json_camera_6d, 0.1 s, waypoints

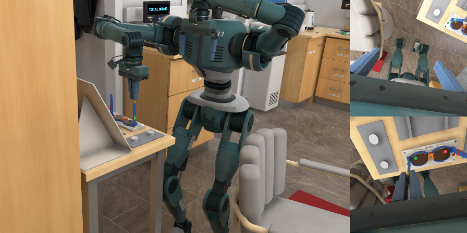R -153 -76 1375, -2 92 39, -76 -27 60, 6. L 76 -220 1313, -5 93 36, -85 -23 48, 110. Base. Camera 564, 5 -93 -36
{"right": {"position": [-0.153, -0.076, 1.375], "rotation": [-0.654, 0.282, -0.702, -0.756, -0.271, 0.595], "gripper": 0.006}, "left": {"position": [0.076, -0.220, 1.313], "rotation": [-0.527, 0.277, -0.803, -0.848, -0.232, 0.477], "gripper": 0.110}, "base": [0.000, 0.000, 0.000]}

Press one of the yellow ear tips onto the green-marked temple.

{"right": {"position": [-0.153, -0.066, 1.379], "rotation": [-0.654, 0.285, -0.701, -0.756, -0.274, 0.594], "gripper": 0.000}, "left": {"position": [0.075, -0.220, 1.312], "rotation": [-0.527, 0.278, -0.803, -0.848, -0.232, 0.477], "gripper": 0.110}, "base": [0.000, 0.000, 0.000]}
